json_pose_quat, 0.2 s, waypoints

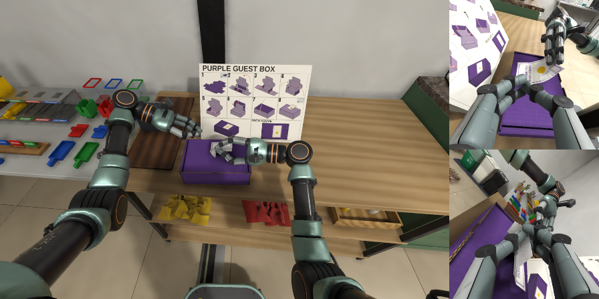R 526 5 940, 21 97 -13, 53 0 85, 0, tips 0 -5 145, 12 5 147, -12 3 146. L 597 90 944, -6 -89 -46, -99 0 14, 0, tips 0 5 144, 12 -4 146, -12 -3 146. Base. Head 1 50. Camera 131 -23 1411, 64 2 -77, 2 -100 -2
{"right": {"position": [0.526, 0.005, 0.940], "rotation": [0.111, -0.278, -0.699, -0.650], "gripper": 0.000, "thumb": [0.000, -0.005, 0.145], "index": [0.012, 0.005, 0.147], "middle": [-0.012, 0.003, 0.146]}, "left": {"position": [0.597, 0.090, 0.944], "rotation": [0.407, 0.629, -0.578, 0.324], "gripper": 0.000, "thumb": [0.000, 0.005, 0.144], "index": [0.012, -0.004, 0.146], "middle": [-0.012, -0.003, 0.146]}, "base": [0.000, 0.000, 0.000], "head": [0.017, 0.871]}

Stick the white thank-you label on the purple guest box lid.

{"right": {"position": [0.523, 0.005, 0.930], "rotation": [0.139, -0.317, -0.699, -0.626], "thumb": [0.000, 0.000, 0.143], "index": [0.012, -0.001, 0.144], "middle": [-0.012, -0.003, 0.143]}, "left": {"middle": [-0.012, -0.002, 0.146]}}
